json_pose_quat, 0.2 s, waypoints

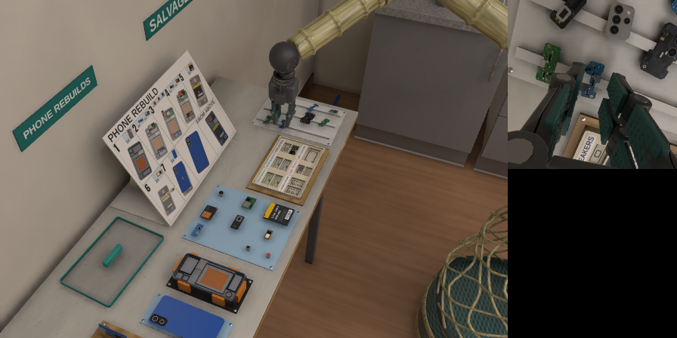R 879 -127 898, -1 -11 -99, -99 12 -1, 27. Base. Camera 719 1119 1904, 14 -70 -70, -98 -20 0
{"arm": {"position": [0.879, -0.127, 0.898], "rotation": [0.038, 0.661, -0.749, 0.037], "gripper": 0.027}, "base": [0.000, 0.000, 0.000]}

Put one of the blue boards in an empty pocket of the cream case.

{"arm": {"position": [0.879, -0.126, 0.889], "rotation": [0.038, 0.662, -0.747, 0.037]}}
